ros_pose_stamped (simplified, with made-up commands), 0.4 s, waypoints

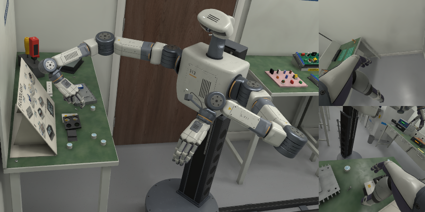R 458 -486 86, -23 -1 -97, -22 98 4, 89, tips 15 -5 124, 24 99 126, 6 99 125, -10 40 66, -21 39 59. L 524 218 245, 0 0 -100, -100 0 0, 96, tips 15 12 123, 21 -106 124, 4 -106 125, -13 -107 122, -28 -104 102. Base. Camera 1523 749 1130, -70 -48 -53, -63 76 14
right_pose: {position: {x: 0.4583, y: -0.4859, z: 0.0856}, orientation: {x: 0.111, y: -0.987, z: -0.005, w: 0.114}}
right_gripper: {position: 0.0891}
right_thumb: {thumb_x: 0.0146, thumb_y: -0.0051, thumb_z: 0.1242}
right_index: {index_x: 0.0238, index_y: 0.0990, index_z: 0.1257}
right_middle: {middle_x: 0.0059, middle_y: 0.0988, middle_z: 0.1255}
right_ring: {ring_x: -0.0097, ring_y: 0.0400, ring_z: 0.0659}
right_little: {little_x: -0.0210, little_y: 0.0389, little_z: 0.0594}
left_pose: {position: {x: 0.5242, y: 0.2177, z: 0.2453}, orientation: {x: -0.707, y: 0.707, z: 0.001, w: 0.000}}
left_gripper: {position: 0.0960}
left_thumb: {thumb_x: 0.0150, thumb_y: 0.0120, thumb_z: 0.1231}
left_index: {index_x: 0.0211, index_y: -0.1057, index_z: 0.1242}
left_middle: {middle_x: 0.0040, middle_y: -0.1062, middle_z: 0.1253}
left_ring: {ring_x: -0.0126, ring_y: -0.1069, ring_z: 0.1215}
left_little: {little_x: -0.0281, little_y: -0.1044, little_z: 0.1022}
base: {forward: 0.0000, left: 0.0000, turn_left: 0.000}

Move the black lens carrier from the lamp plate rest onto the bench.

right_pose: {position: {x: 0.5029, y: -0.4389, z: 0.0750}, orientation: {x: 0.378, y: -0.915, z: 0.032, w: 0.138}}
right_gripper: {position: 0.0888}
right_thumb: {thumb_x: 0.0147, thumb_y: -0.0051, thumb_z: 0.1242}
right_middle: {middle_x: 0.0059, middle_y: 0.0990, middle_z: 0.1255}
right_ring: {ring_x: -0.0098, ring_y: 0.0401, ring_z: 0.0652}
right_little: {little_x: -0.0216, little_y: 0.0386, little_z: 0.0595}
left_pose: {position: {x: 0.5239, y: 0.2174, z: 0.2456}, orientation: {x: -0.707, y: 0.707, z: 0.000, w: 0.000}}
base: {forward: 0.0001, left: -0.0001, turn_left: 0.000}
